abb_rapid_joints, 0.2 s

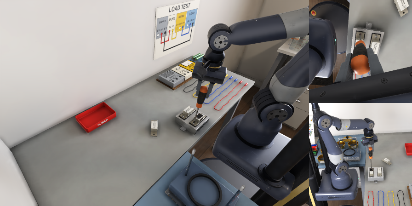R joints -34 -3 110 0 72 -81, 281 148 217, 1 1 -100, 91 42 1, 29. Torso joints 451. Base. Camera 51 693 637, 50 -57 -65, -72 -69 5
MoveAbsJ [-33.6,-3.0,110.3,-0.1,71.9,-80.9], vmax, fine, tool0;
g_MoveTo 28.5;
Set_torso [451.5];
Set_base [0.0,0.0,0.0];

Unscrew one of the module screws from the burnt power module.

MoveAbsJ [-33.5,-2.6,110.4,-0.1,71.9,-110.0], vmax, fine, tool0;
g_MoveTo 0.0;
Set_base [0.1,0.0,0.0];
